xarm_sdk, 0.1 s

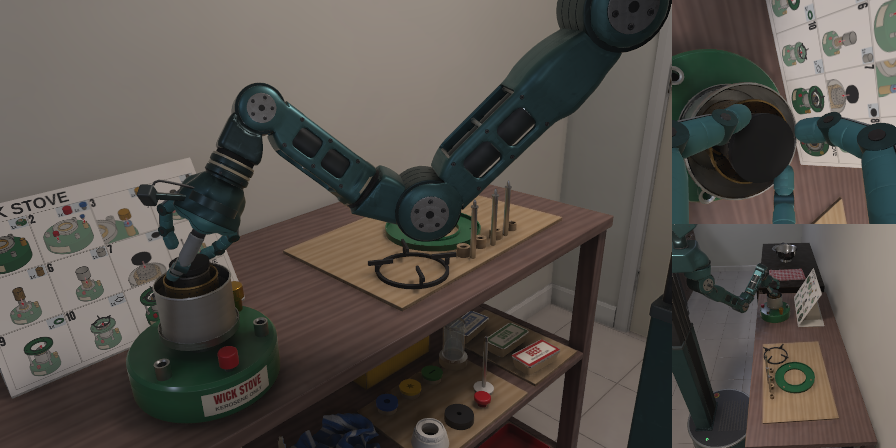R 446 465 215, 59 25 -77, 69 -66 31, 48, tips 0 -39 152, 16 9 147, -34 20 152. Base. Camera -282 750 557, 72 -57 -39, -64 -77 -6
arm.set_servo_cartesian([445.5, 465.1, 214.6, 157.8, -33.7, 59.1])
arm.set_gripper_position(275)
arm.move_thumb(0.0, -38.6, 152.1)
arm.move_index(16.4, 9.4, 146.5)
arm.move_middle(-33.9, 19.6, 152.0)
base.move(0.0, 0.0, 0.0)

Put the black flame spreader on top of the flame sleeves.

arm.set_servo_cartesian([444.7, 464.7, 210.4, 157.8, -33.7, 59.1])
arm.set_gripper_position(190)
arm.move_thumb(0.0, -22.6, 147.9)
arm.move_index(16.4, 9.6, 146.5)
arm.move_middle(-14.9, 8.6, 145.8)
